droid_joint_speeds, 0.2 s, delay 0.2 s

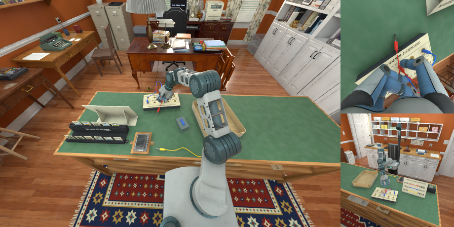R joints 15 -40 40 81 -15 41 14, 674 240 110, 17 29 -94, 90 34 27, 0, tips 0 20 130, 22 0 158, 0 -19 96, -22 0 158. Torso joints 580. Base. Head 1 51. Camera 16 165 751, 63 2 -77, 2 -100 0

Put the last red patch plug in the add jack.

[-0.51, 0.30, 0.26, -0.42, 0.38, 0.60, 0.84, 1.00, 0.000, 0.000, 0.000, 0.000, 0.000, 0.000, 0.000, 0.000, 0.000, 0.000, 0.000, 0.000, 0.000, 0.000, 0.000, 0.00, 0.00, 0.00]
